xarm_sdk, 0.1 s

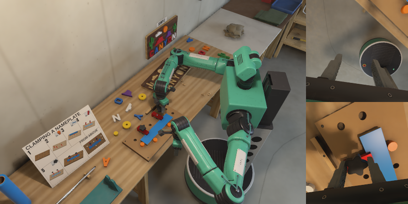R 532 9 107, -1 1 -100, -72 70 1, 43. L 402 368 219, 1 2 -100, -4 -100 -2, 62. Base. Camera 428 1086 1397, 9 -66 -75, -99 -14 0
right.set_servo_cartesian([531.7, 9.5, 106.9, 179.2, 0.3, -134.3])
right.set_gripper_position(332)
left.set_servo_cartesian([401.8, 367.6, 218.5, -179.0, -0.4, -2.3])
left.set_gripper_position(481)
base.move(0.0, 0.0, 0.0)

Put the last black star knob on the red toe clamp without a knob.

right.set_servo_cartesian([536.2, 14.0, 104.1, 179.2, 0.3, -134.3])
right.set_gripper_position(256)
left.set_servo_cartesian([401.7, 367.8, 218.5, -179.0, -0.4, -2.3])
base.move(0.0, -0.1, 0.0)
